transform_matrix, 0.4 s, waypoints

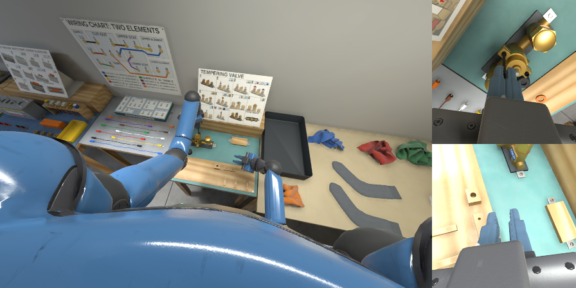R 442 -40 130, 36 69 -63, 93 -17 34, 18. L 611 228 157, 0 0 -100, -85 -53 0, 4. Base. Head 11 60. Camera 95 12 882, 49 9 -87, 19 -98 0
right matrix: -0.125 0.926 0.357 0.442 0.708 -0.170 0.686 -0.040 0.696 0.338 -0.634 0.130; gripper: 0.018
left matrix: 0.530 -0.848 0.002 0.611 -0.848 -0.530 0.002 0.228 -0.001 -0.003 -1.000 0.157; gripper: 0.004
base: 0.000 0.000 0.000
head: 0.188 1.050

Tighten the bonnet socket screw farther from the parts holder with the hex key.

right matrix: -0.125 0.926 0.357 0.443 0.707 -0.170 0.686 -0.040 0.696 0.338 -0.634 0.130
left matrix: -0.319 -0.948 -0.002 0.612 -0.948 0.319 0.003 0.228 -0.003 0.003 -1.000 0.155; gripper: 0.000
head: 0.187 1.050
